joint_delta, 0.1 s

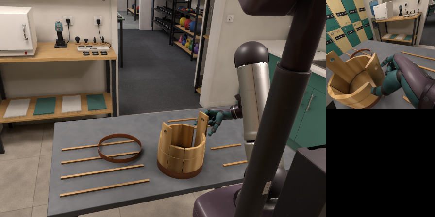R joints 5 36 -33 108 -101 -84 100, 470 -17 146, -22 72 -66, 95 32 3, 49, tips 15 3 125, 15 90 126, 6 44 74, -10 40 66, -21 39 60. Torso joints 669. Base. Camera -364 478 729, 83 -30 -47, -31 -95 7

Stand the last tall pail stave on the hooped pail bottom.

R487457493482464484492501t500500500m500500500r500501500l500500500 B500500500
